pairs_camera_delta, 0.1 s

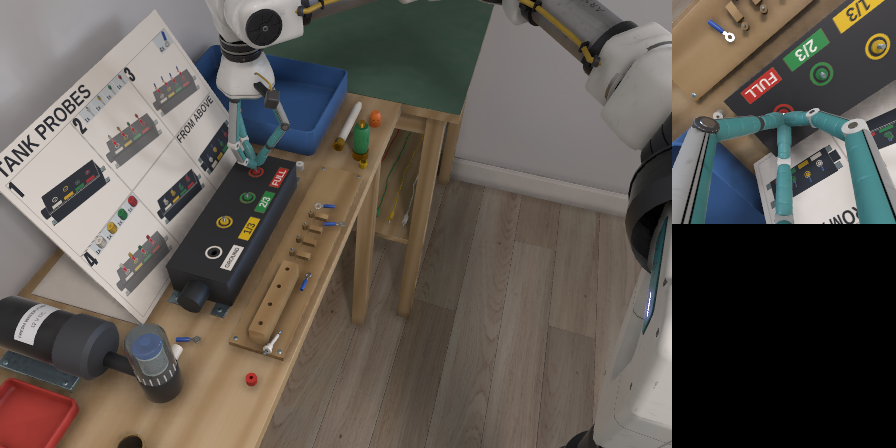R -137 -108 987, -2 68 73, -100 4 -6, 0, tips 0 -5 199, 4 2 199, -4 3 199. Base. Camera 741, 1 -68 -73

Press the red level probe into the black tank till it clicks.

position x=+0 y=-9 z=-11 rotation rx=+0.0 ry=+0.2 rz=-0.2 grip=+10 thumb thumb_x=+0 thumb_y=-9 thumb_z=+1 index index_x=+8 index_y=+5 index_z=+0 middle middle_x=-8 middle_y=+4 middle_z=+1
